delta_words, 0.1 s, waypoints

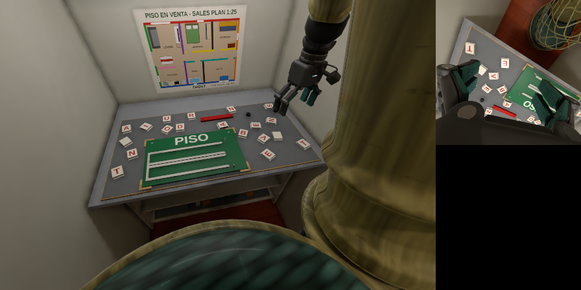R 251 332 472, 0 100 0, -90 0 -44, 107. Head -25 48. Camera 649, 0 74 67, 100 0 0

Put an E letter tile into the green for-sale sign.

R down 18 away 3 cw 1 close 35 E502499
